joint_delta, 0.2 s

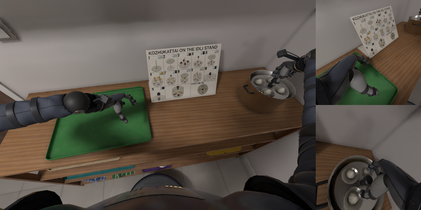R joints 39 51 -1 60 32 -71 11, 583 -658 169, -1 0 -100, 83 -56 0, 64, tips 15 7 124, 24 86 125, 7 87 125, -10 40 66, -22 39 59. L joints 73 62 -96 126 52 -36 70, 437 105 152, -16 -45 -88, -95 30 2, 85, tips 15 3 124, 24 -96 125, 6 -97 125, -10 -40 66, -22 -39 60. Torso joints 800. Base. Head -3 55. Camera 122 -4 641, 57 -3 -82, -6 -100 0

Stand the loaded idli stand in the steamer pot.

R503502500504501494501500t500500500i500500500m500500500r500500500l500500500 Lt500500500i500500500m500500500r500500501l500500500 B500500500
